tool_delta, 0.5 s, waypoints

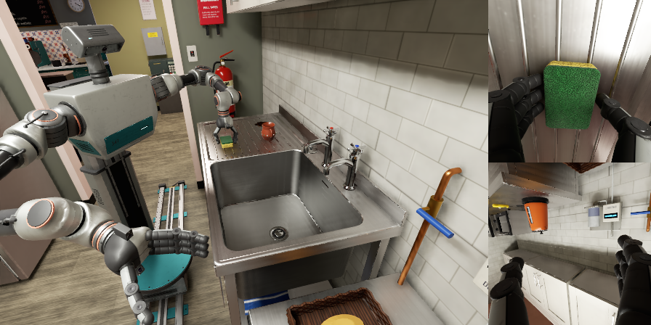R -142 383 268, 89 17 -43, 44 0 90, 126, tips 0 -76 145, 23 74 147, 0 74 147, -23 74 147. L -135 583 1256, -1 100 0, -98 -1 -21, 73, tips 0 46 145, 23 -45 147, 0 -45 147, -23 -45 147. Base. Camera 886, -3 51 86, 100 6 0

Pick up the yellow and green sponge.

R500500500500501500500t500499499i500500500m500500500r500500500 L500500479500500500471t500485500i500515500m500515500r500515500 B500500500
